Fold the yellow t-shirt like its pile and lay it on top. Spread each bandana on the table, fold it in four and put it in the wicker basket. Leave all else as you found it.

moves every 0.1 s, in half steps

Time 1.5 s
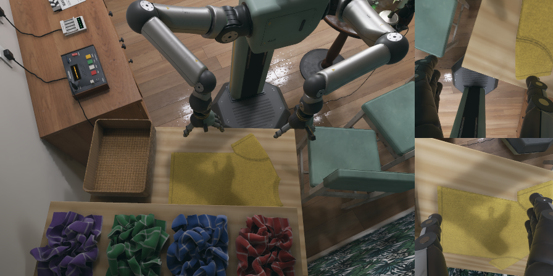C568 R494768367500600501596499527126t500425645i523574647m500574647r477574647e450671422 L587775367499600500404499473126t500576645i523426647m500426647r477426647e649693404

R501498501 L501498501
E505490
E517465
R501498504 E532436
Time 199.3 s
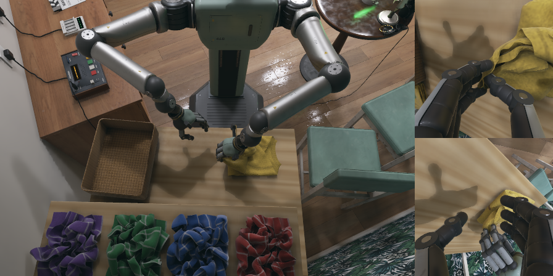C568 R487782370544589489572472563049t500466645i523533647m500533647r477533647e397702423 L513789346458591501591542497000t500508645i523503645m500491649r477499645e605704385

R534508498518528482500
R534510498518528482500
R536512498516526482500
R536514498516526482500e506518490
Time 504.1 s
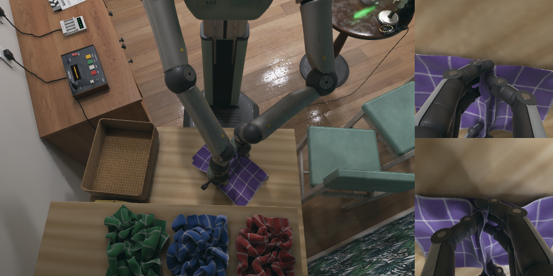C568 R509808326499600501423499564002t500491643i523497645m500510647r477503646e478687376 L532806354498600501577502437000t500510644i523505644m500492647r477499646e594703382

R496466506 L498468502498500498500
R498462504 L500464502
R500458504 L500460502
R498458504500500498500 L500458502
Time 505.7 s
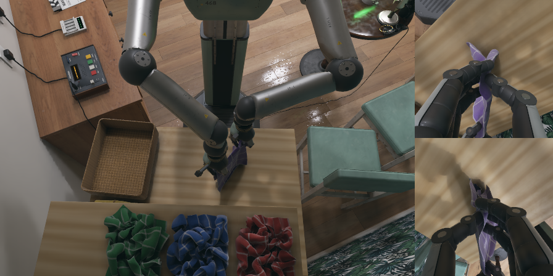C568 R508771328503600497427504568001t500492643i523497645m500511647r477502645e454658367 L532769354503600497573496432000t500510644i523505644m500492647r477499645e596671367

R494458504498508496500 L498456498498508498500e492446488
R492460506496512496500 L498458498496512496500e486442488
R490460506494514496500 L498460498496514496500e484442490
R488458504494514496500 L496460498496514496500e482440492
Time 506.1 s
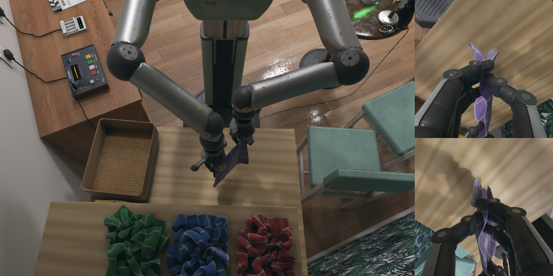C568 R507763328505600494432508573001t500492643i523497645m500511647r477502645e447653367 L532761353505600494568492427000t500510644i523505644m500492647r477499645e594658365

R486460506496514498500 L492460496496514496500
R484458506496514498500 L492458492494514496500e478442496
R484460506496514496500 L492460492494514498500e480448498
R482462506494514496500 L492462490496514498500
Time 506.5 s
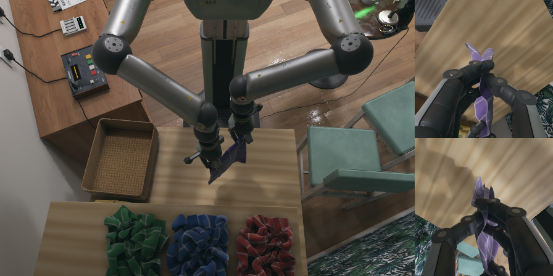C568 R503753328507599489442513580001t500492643i523497645m500511647r477502645e439648369 L530751351507599489559487420000t500510644i523505644m500492647r477500645e590646364

R480462506496514496500r500497499 L490462492496514496500
R478462506496514496500 L488460490494514496500e480460502
R478464506496514498500 L488464488496514496500e476450505
R478464506496514498500 L488464488496514496500e480460504
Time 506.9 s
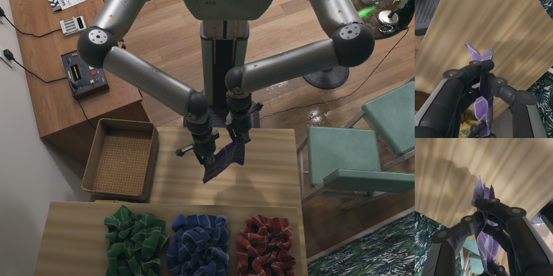C568 R498745329508599485451517586001t500492643i523497645m500511647r477501645e432644371 L528743348508599485549483415000t500510644i523505644m500492647r477500645e586638365

R478466506496514496500 L488466488496514498500e486472504
R478470506496512496500 L490470490496512498500
R482474506496510498500 L492472490496510498500
R484476504496510498500 L492476490496510498500
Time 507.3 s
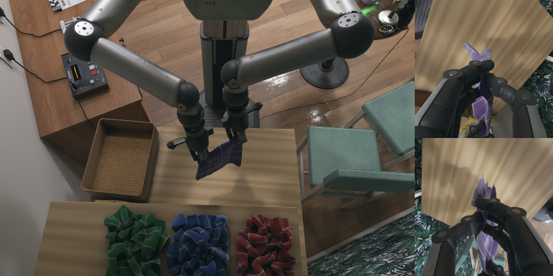C568 R493738330508598481460521589001t500492643i523497645m500511647r477501645e425641374 L525737345508598481540479411000t500510644i523505644m500492647r477500645e583632366

R484478504498508498500 L492478492496508498500
R484480504498508500500 L492480494496506498500
R486482506498506500500 L494484494498506498500
R490486504498506498500 L494486496498506498500
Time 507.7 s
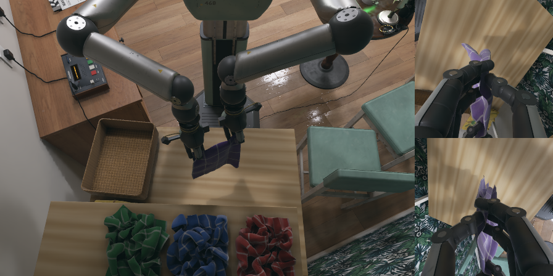C568 R490735330508597479465523591001t500492643i523497645m500511647r477501645e421639376 L523733343508597478535477409000t500510644i523505644m500492647r477500645e582629366

R494488504 L496488498498506500500
R494490502498504500500 L498490498
hold
hold
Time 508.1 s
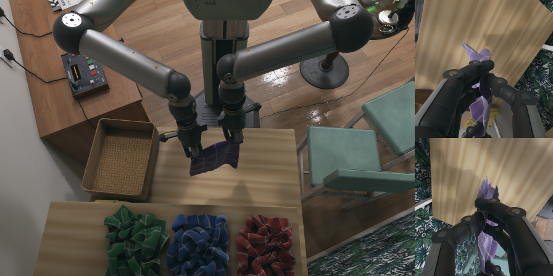C568 R488733330508597477468524592001t500492643i523497645m500511647r477501645e419638377 L522731342508597477532476408000t500510644i523505644m500492647r477500645e581628367

hold
hold
R502498504
hold
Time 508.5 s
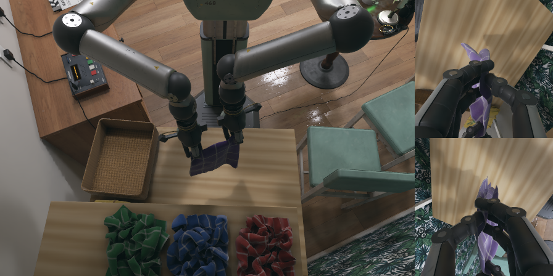C568 R488733330508597477468524592001t500492643i523497645m500511647r477501645e420638377 L522731342508597477532476408000t500510644i523505644m500492647r477500645e581628367

R504498504
hold
hold
hold
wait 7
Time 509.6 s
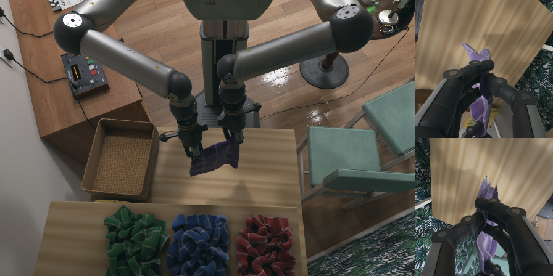C568 R489733331508597477468524592001t500492643i523497645m500511647r477501645e420638377 L522731342508597477532476408000t500510644i523505644m500492647r477500645e581628367

B503497493
B508492480
B514485465
L492502498500500498500 B518479451
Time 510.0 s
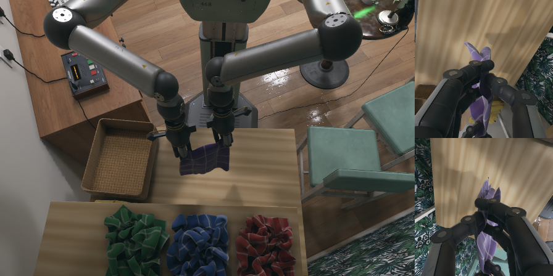C568 R475732330505597476475524594001t500492643i523497645m500511647r477501645e411638380 L509731339505597477525476406000t500510644i523505644m500492647r477500645e572628360

B522475440
B525472434
B526470431
B525471432
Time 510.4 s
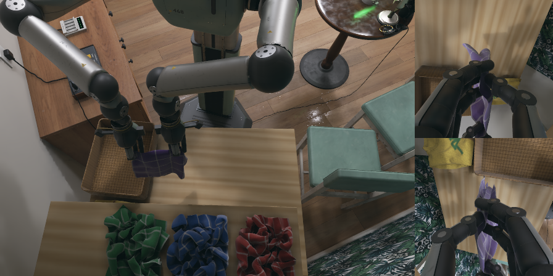C568 R432733331501597476495524597001t500492643i523497645m500511647r477501645e383638393 L467731333502597476506476403000t500509644i523505644m500492647r477500645e536628342

B523473436
B521476441
B518480452
B513486466
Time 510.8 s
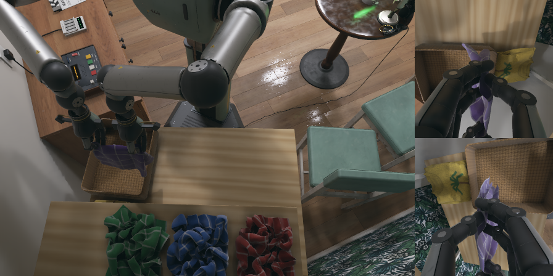C568 R400733339497597476511524596001t500492643i523497645m500511647r477501645e360638410 L435731336498597476489476404000t500509644i523505644m500492647r477500645e502628332

B507492481
hold
hold
hold
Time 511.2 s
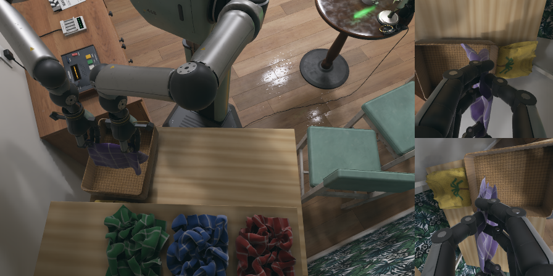C568 R397733341497597476513524596001t500492643i523497645m500511647r477501645e356638413 L432731336497597476488476404000t500509644i523505644m500492647r477500645e496628331

hold
hold
hold
L501498502
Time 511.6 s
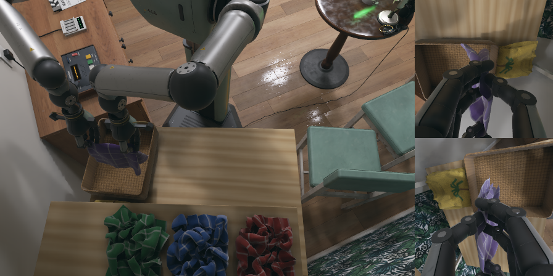C568 R396733341497597476513524596001t500492643i523497645m500511647r477501645e356638413 L432731336497597476488476404000t500509644i523505644m500492647r477500645e495628331

hold
hold
hold
hold
